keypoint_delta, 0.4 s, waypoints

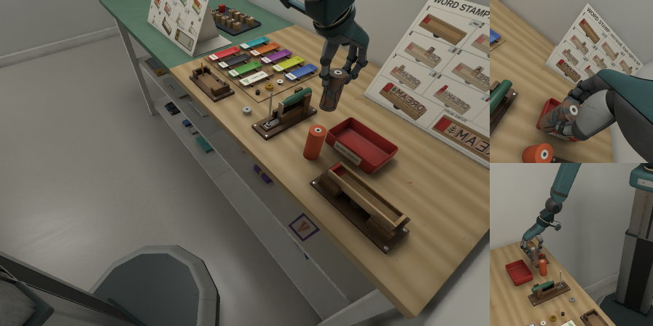R 194 309 484, -1 100 0, 92 1 39, 32, tips 15 23 124, 23 70 125, 6 70 125. Base. Camera 502, -1 78 63, 100 1 0

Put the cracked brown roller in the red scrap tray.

R600557461513501510489500491t501517496i499491498m500491497
